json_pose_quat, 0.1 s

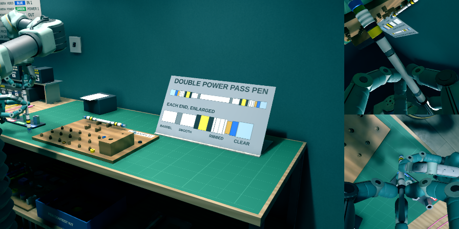R 464 143 183, 0 1 -100, -16 99 1, 12, tips 0 -14 132, 12 7 132, -12 7 132. L 457 143 117, 53 -85 1, 85 53 0, 5, tips 0 16 147, 5 -6 143, -6 -6 143. Base. Camera -281 -974 446, 82 50 -29, 52 -85 0
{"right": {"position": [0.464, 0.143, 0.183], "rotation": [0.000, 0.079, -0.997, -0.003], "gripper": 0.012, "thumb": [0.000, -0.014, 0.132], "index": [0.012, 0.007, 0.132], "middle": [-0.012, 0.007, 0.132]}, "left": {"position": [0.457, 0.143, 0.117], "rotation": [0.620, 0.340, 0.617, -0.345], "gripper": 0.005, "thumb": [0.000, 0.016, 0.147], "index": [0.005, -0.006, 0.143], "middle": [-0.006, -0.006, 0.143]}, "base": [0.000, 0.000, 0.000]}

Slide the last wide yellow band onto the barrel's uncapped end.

{"right": {"position": [0.465, 0.141, 0.221], "rotation": [-0.003, 0.109, -0.994, -0.005], "gripper": 0.021, "thumb": [0.000, -0.018, 0.132], "index": [0.016, 0.010, 0.132], "middle": [-0.016, 0.009, 0.132]}, "left": {"position": [0.457, 0.144, 0.113], "rotation": [0.618, 0.339, 0.620, -0.345], "gripper": 0.000, "thumb": [0.000, -0.004, 0.136], "index": [-0.009, 0.005, 0.132], "middle": [0.009, 0.005, 0.132]}}
